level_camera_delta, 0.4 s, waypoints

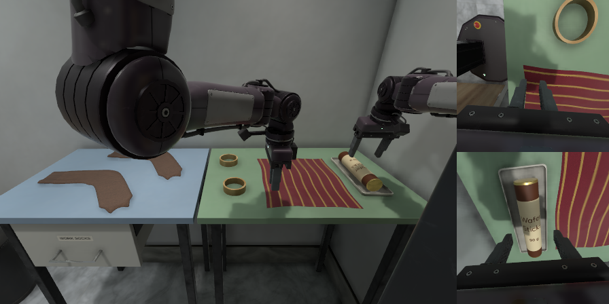R 436 282 594, 1 97 24, -100 0 6, 72. L 122 311 471, 0 100 0, 4 0 100, 22. Base. Camera 379, 0 42 91, 100 1 0

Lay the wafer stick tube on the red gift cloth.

R506561518500499500500 L500500500500500500500 B500500500
